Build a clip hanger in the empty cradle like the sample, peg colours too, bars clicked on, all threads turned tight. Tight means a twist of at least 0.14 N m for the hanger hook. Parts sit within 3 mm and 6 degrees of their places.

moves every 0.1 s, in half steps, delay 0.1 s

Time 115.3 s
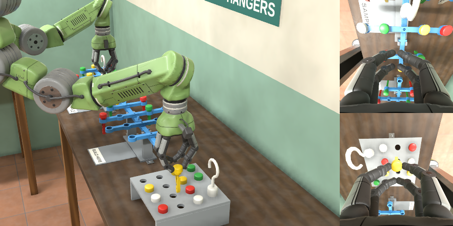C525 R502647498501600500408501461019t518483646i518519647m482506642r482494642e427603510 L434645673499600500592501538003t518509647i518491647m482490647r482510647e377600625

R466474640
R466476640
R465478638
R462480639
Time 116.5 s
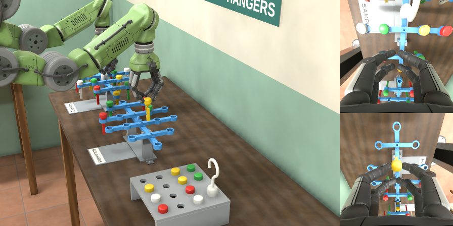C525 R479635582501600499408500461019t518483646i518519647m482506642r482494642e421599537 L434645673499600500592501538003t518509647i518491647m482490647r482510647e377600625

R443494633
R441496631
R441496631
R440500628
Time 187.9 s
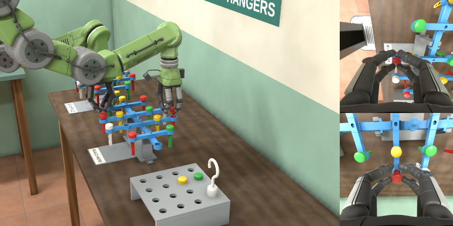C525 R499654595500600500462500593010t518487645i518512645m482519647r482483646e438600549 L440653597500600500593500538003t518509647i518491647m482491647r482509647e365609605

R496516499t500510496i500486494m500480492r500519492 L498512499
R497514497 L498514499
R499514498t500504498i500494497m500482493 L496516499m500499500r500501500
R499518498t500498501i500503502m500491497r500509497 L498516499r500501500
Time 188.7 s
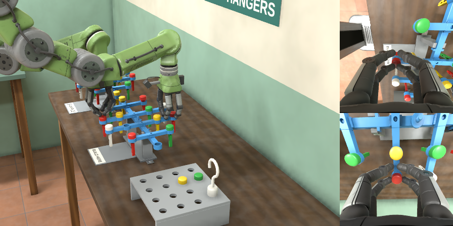C525 R499659595501600500462500593006t518487645i518509643m482519646r482483646e437601549 L439657597500600500593500538003t518509647i518491647m482491646r482508646e365611605

R498498499t500496501i500508503m500498500r500501500 L500500500m500499501r500504501
R498496499t500490502i500513504m500503501r500496501 L500492500
R499496498t500490502i500514504m500505501r500494501 L498484499r500504502
R499492498r500494501 L503480505r500500501
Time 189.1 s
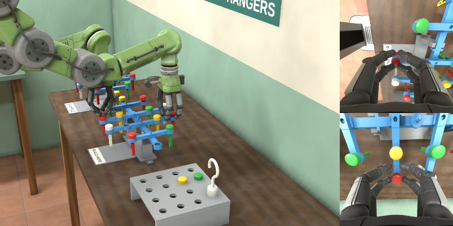C525 R499659595500600500462500593020t518481646i518517646m482520646r482481646e437601549 L440656598500600500593500538003t518509647i518491647m482490647r482511646e365611605

R497484497i500504500r500496500 L515482521r500499500
R497478497m500501500r500499500 L537484544m500501500r500498499
R499470496 L562488574
R512472479500496500500 L582490597
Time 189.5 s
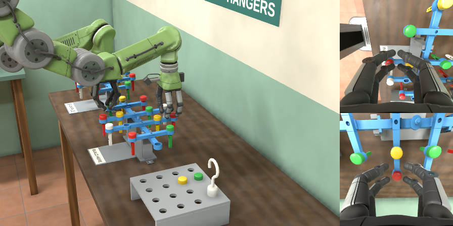C525 R499656595500600500462500592030t518477647i518523647m482524647r482476647e437601549 L445652604500600500593500538003t518509647i518491647m482490647r482510647e369609606

R530482448500488500500 L594492608
R545494415499482502500 L594492608
R557500387499476502500 L586494600
R558504371498472499500 L567496580
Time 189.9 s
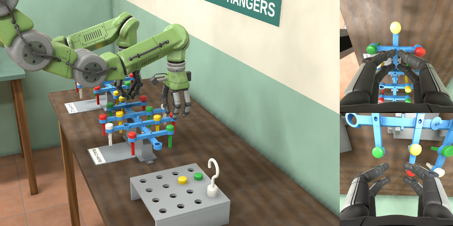C525 R506653583500600500454500589030t518477647i518523646m482524647r482477647e439600544 L464651625499600499593501538003t518509647i518491647m482491647r482510647e387605611

R554508362499472498500 L547498555
R545512359500472500500 L524498532
R537516359500472500500 L507498512
R528520358498472499500
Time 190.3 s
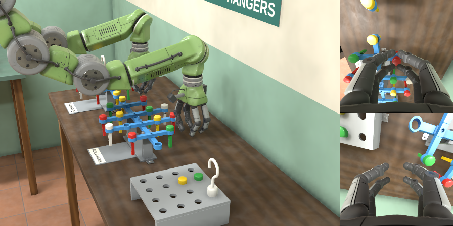C525 R517655555499600501437499578030t518477647i518523646m482524647r482477647e443601533 L473651636499600500593501538003t518509647i518491647m482491647r482510646e398601617

R520526360498474499500
R514528373498476499500
R510526395498478499500
R505524424499484498500
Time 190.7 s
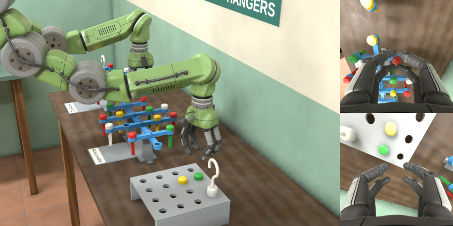C525 R522661528499600500424499565030t518477647i518523646m482524647r482477647e445602521 L472651636500600500593500538003t518509647i518491647m482491647r482510646e398601617

R501522459
R497516482
R497506497
hold
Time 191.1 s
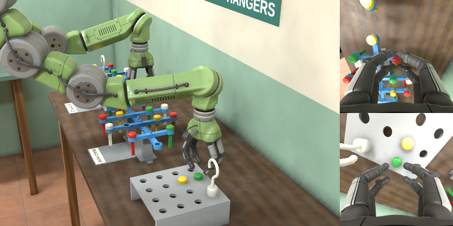C525 R522665519500600500421500561030t518477647i518523646m482524647r482477647e445603517 L473651636500600500593500538003t518509647i518491647m482491647r482510646e398601617

hold
hold
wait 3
R497496503
hold
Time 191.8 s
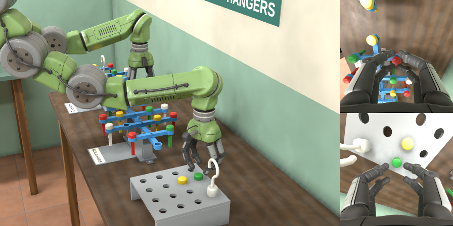C525 R522665520500600500421500561030t518477647i518523646m482524647r482477647e444603517 L473651636500600500593500538003t518509647i518491647m482491647r482510646e398601617

hold
hold
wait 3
R496512499
R496526499t500503500i500498500m500497500r500503500
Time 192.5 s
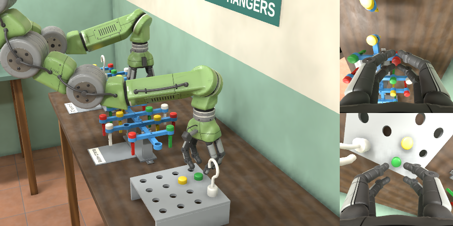C525 R522665520500600500421500561030t518477647i518523646m482524647r482477647e444603517 L473651636500600500593500538003t518509647i518491647m482491647r482510646e398601617

R496530499t500506500i500495500m500495500r500505500
R498524501500500500500
Rt500506500i500495500m500495500r500505500
R498504501t500501500i500501500m500495500r500505500
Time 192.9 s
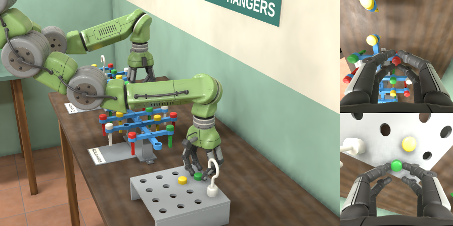C525 R522670520500600500421500561022t519482647i518520647m482519646r482481647e445604517 L473651636500600500593500538003t518509647i518491647m482491647r482510646e398601617

R496504501m500495500
Rt500506498i500492498m500494498r500506498
Rt500511496i500484495m500489495r500512495
R496500501t500515494i500478492m500484492r500517492
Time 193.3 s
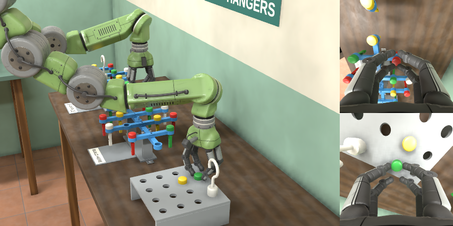C525 R522670520500600500421501561021t519483647i518520646m482513646r482487646e445604517 L472651636500600500593500538003t518509647i518491647m482491647r482510646e398601617

R496476501r500513494
R496446499t500515494i500479492m500491496
R498418499
R493410504m500492497
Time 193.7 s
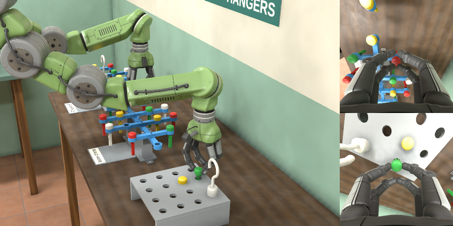C525 R522664520500600500421500561019t519483646i518518646m482506642r482494642e444603517 L473651636500600500593500538003t518509647i518491647m482491647r482510646e398601617

R482416520
R464434539
R439452568
R420460591
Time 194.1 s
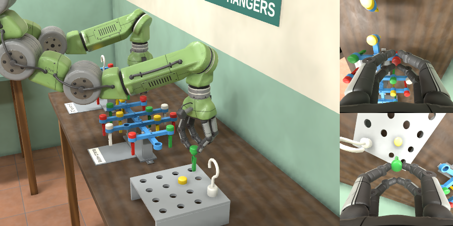C525 R518649525501600500421501561019t519484646i518519646m482506642r482494642e442601518 L473651636500600500593500538003t518509647i518491647m482491647r482510646e398601617

R408468603
R403472607
R402476609
R404478608
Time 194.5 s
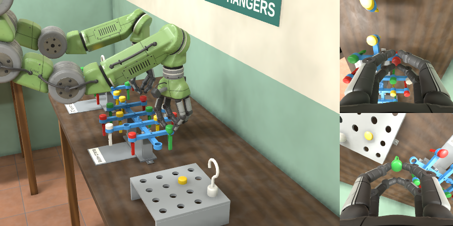C525 R500642545501600500421501561019t519484646i518519646m482506642r482494642e430603524 L472651636500600500593500538003t518509647i518491647m482491647r482510646e398601617

R404478608
R405478606
R409482601
R415486594
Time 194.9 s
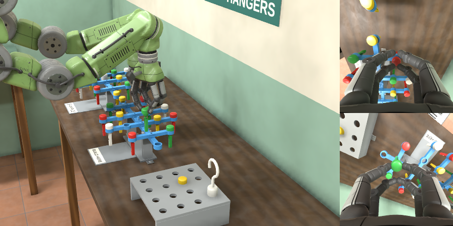C525 R481638567501600500421501561019t519484646i518519646m482506642r482494642e419603530 L473651636500600500593500538003t518509647i518491647m482491647r482510646e398601617

R424494584
R436504569
R456516546
R477524521
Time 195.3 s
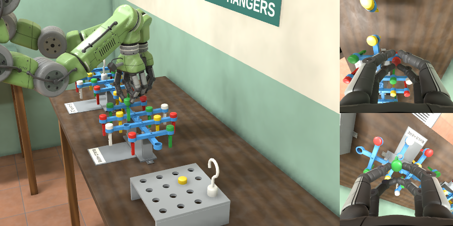C525 R467637583501600499421501561019t519484646i518519646m482506642r482494642e414603534 L472651636500600500593500538003t518509647i518491647m482491647r482510646e398601617

R492518506
hold
hold
hold
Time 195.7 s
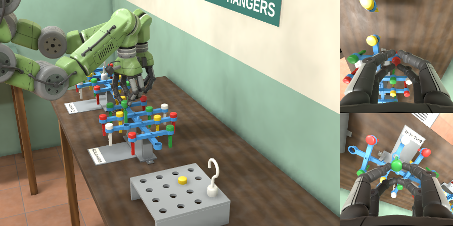C525 R466641585500600500421500561019t519484646i518519646m482506642r482494642e413606535 L473651636500600500593500538003t518509647i518491647m482491647r482510646e398601617

hold
hold
hold
R499500498
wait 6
R501510498 L499498498
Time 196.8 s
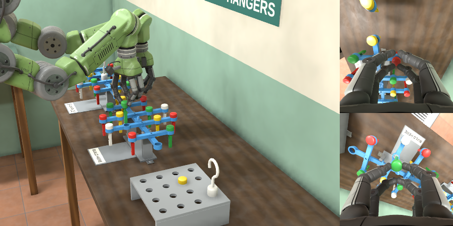C525 R465641584500600500421500561019t519484646i518519646m482506642r482494642e413606535 L472651636500600500593500538003t518509647i518491647m482491647r482510646e398601617

R503522497 L501498496
R503534497e501516498
R500540500e497514495 L499500498
R496546499e491512493 L496504499
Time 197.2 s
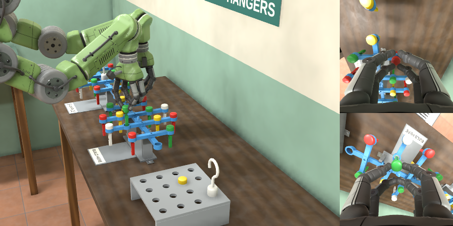C525 R466646584500600500421500561019t519484646i518519646m482506642r482494642e413608534 L473651635500600500593500538003t518509647i518491647m482491647r482510646e399601617

R496546499e495518494 L496506499e502500501
R496538499e499510498 L498508499e502502501
R498530499 L498510499
R498520499 L498510499
